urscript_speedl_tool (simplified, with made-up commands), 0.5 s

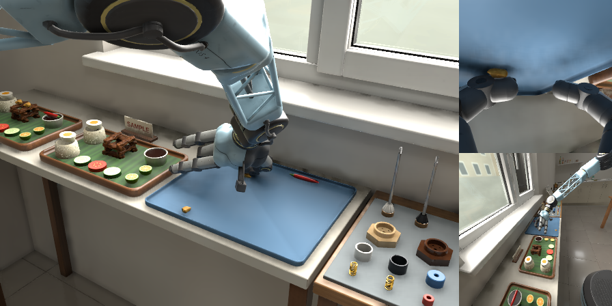R 9 511 934, -17 74 65, -98 -18 -5, 37, tips 0 -31 158, 30 125 157, 0 29 160, -30 125 157. Camera 1336, 1 45 89, 100 -2 0

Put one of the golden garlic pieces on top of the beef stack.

speedl(in_tool([-0.006, 0.005, -0.022, -0.03, 0.07, -0.05]), a=5)
rq_move(192)
set_thumb([0.000, 0.000, 0.000])
set_index([0.000, 0.000, 0.000])
set_middle([0.000, 0.000, 0.000])
set_ring([0.000, 0.000, 0.000])
